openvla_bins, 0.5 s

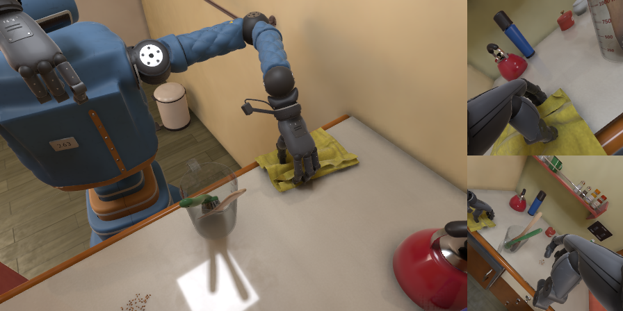R -280 -98 497, 5 67 74, 68 52 -52, 28, tips 17 16 108, 27 77 109, 6 44 75, -13 40 66. L 146 35 751, 3 70 71, -47 -62 63, 50, tips 17 -14 124, 27 -80 125, 6 -81 125, -15 -77 121. Camera 602, -5 -67 -74

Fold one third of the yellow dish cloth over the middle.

128 128 128 128 128 128 75 128 128 128 128 128 128 128 128 128 128 128 128 127 122 122 128 128 128 25 129 104 122 127 144 126 128 137 126 128 130 128
